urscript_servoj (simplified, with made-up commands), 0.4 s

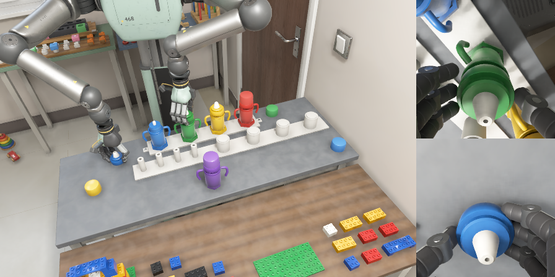R joints 85 31 -123 105 -56 -13 -83, 438 -169 20, 0 0 -100, -44 -90 0, 50, tips 0 -35 144, 23 25 146, 0 33 147, -23 24 146. L joints 93 30 -114 132 -71 -13 162, 341 124 131, 0 0 -100, -90 44 0, 57, tips 0 38 145, 23 -36 146, 0 -36 146, -23 -35 147. Torso joints 820. Base. Camera 1355 237 933, -73 -2 -68, 4 100 -7
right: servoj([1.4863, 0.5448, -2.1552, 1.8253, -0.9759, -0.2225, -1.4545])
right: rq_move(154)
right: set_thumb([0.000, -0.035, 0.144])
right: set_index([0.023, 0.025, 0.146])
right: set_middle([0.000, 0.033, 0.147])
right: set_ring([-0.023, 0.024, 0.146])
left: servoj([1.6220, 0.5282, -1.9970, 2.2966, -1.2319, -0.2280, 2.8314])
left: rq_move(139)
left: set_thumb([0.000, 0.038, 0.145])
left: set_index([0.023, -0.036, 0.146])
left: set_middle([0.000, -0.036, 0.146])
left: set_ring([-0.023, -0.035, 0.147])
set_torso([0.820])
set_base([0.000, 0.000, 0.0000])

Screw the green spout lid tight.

right: servoj([1.4893, 0.5462, -2.1541, 1.8274, -0.9783, -0.2201, -1.4536])
right: rq_move(183)
right: set_thumb([0.000, 0.012, 0.122])
right: set_index([0.023, -0.001, 0.137])
right: set_middle([0.000, -0.004, 0.133])
right: set_ring([-0.023, 0.000, 0.137])
left: servoj([1.6485, 0.5188, -2.0277, 2.3037, -1.2022, -0.2306, 2.3845])
left: rq_move(181)
left: set_thumb([0.000, -0.010, 0.122])
left: set_index([0.023, -0.009, 0.139])
left: set_middle([0.000, -0.008, 0.138])
left: set_ring([-0.023, -0.009, 0.139])
set_torso([0.819])
set_base([0.000, 0.000, -0.0001])
